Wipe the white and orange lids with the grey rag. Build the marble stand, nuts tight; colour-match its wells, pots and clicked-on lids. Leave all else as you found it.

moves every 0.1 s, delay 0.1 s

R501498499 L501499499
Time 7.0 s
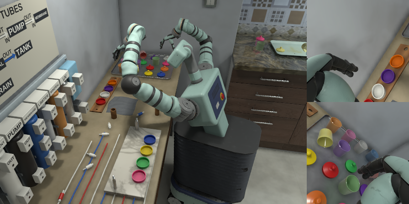C536 R526673651500600500411500545081t513490603i518589604m503590605e598670675 L459652565500600500590500456080t513510603i518411604m503410605e476646490

R501497499 L501497498
R502493498e500495499 L502493498e502494499
R502488498e503488498 L503488498e506487497
R503484497501500501500e505483497 L504484498501500501500e507483497
R503482497e505480497 L503482498e506481497
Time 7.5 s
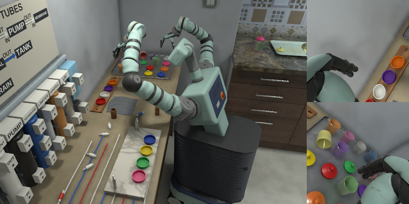C536 R527670650500600500411500545081t513490603i518589604m503590605e599667675 L460648565500600500590500456080t513510603i518411604m503410605e477642489

R501479499e505476497 L502479498e507477498
R500476499e504474497 L501476498e508474498
R501474498e502474497 L501474499e509474499
R501474499500500501500e502475497 L500474499e508475500
R500476499e502476497 L500477499500500501500e507476500
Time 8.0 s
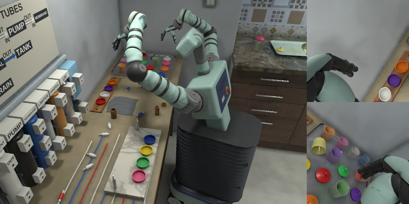C536 R528657650499600500410499545081t513490603i518589604m503590605e603654672 L461635564499600501590501455080t513510603i518411604m503410605e483628487

R500476499e502475497 L501477499e507476500
R501477499e503475497 L501478499e506477500
R501477498e502475497 L500477498e506477500
R500476499e502475497 L500477498e507477500
R500479499e502477497 L501480499e506479501
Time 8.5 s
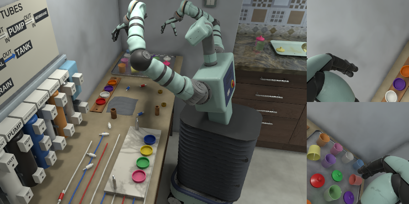C536 R528644650499600500410499545081t513490603i518589604m503590605e605639670 L461622564499600500590501456080t513510603i518411604m503410605e487614487

R500481499e501479497 L500481499e505481501
R500481499e501480498 L500481499e505481501
R501480499e501480498 L501481499e505481501
R501480499e501480497 L501480499e505481501
R501480498e500480498 L501480499e504481502
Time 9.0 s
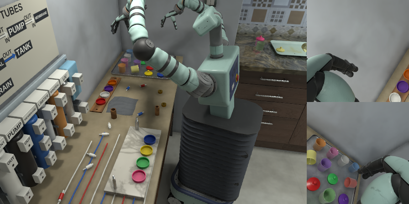C536 R527634650499600500410499545081t513490603i518589604m503590605e607627669 L461612564499600500590501456080t513510603i518411604m503410605e491602486

R500478499e500478497 L500479499e505480502
R500479499e500478497 L500479499e505480502
R501480499e500480498 L500481499e504481502
R500479499e500479497 L500479499e504480502
R500478499e499478497 L500478499e505480503
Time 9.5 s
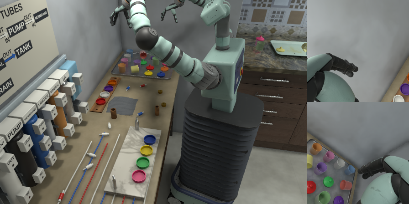C536 R527623650499600500411499545081t513490603i518589604m503590605e609615667 L460601564499600500590501456080t513510603i518411604m503410605e494591487

R500479499e499480497 L500480499e504482503
R500481499500500500500e499481498 L500482499e503483502
R500481499e500480498 L501481498500500500500e503481502
R501479498e500478497 L501480498e503481502
R501478498e500478497 L500478499e504481503
